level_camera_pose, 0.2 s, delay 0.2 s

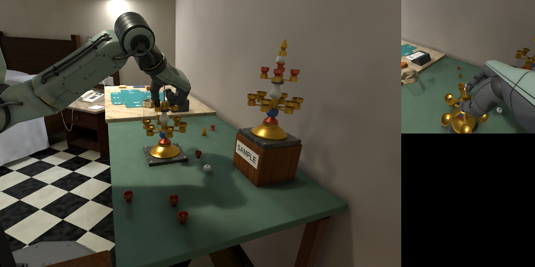R -102 178 699, -26 86 43, 86 1 50, 15, tips 20 32 149, 21 80 150, 8 51 85, -13 49 76. Base. Camera 366, 2 37 93, 100 -5 0
R475545425474586543586501550015t500500500i500500500m500500500r500500500 B500500500

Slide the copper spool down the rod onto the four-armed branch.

R475544425474586543586501550016t500499500i499502500m499502504r500500503
